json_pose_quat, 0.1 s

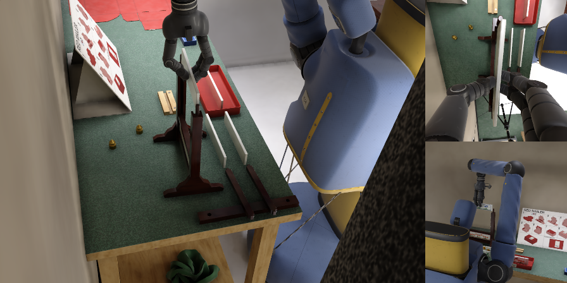R 606 116 335, -8 0 -100, -100 2 8, 2, tips 0 -10 176, 15 14 178, -15 14 178. Base. Camera 830 1099 1010, -22 -71 -67, -97 24 6
{"arm": {"position": [0.606, 0.116, 0.335], "rotation": [0.029, 0.699, -0.714, -0.030], "gripper": 0.002, "thumb": [0.000, -0.010, 0.176], "index": [0.015, 0.014, 0.178], "middle": [-0.015, 0.014, 0.178]}, "base": [0.000, 0.000, 0.000]}

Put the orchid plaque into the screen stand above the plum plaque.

{"arm": {"position": [0.608, 0.116, 0.331], "rotation": [0.035, 0.698, -0.714, -0.036], "gripper": 0.000, "thumb": [0.000, 0.014, 0.162], "index": [0.015, -0.006, 0.168], "middle": [-0.015, -0.006, 0.168]}}
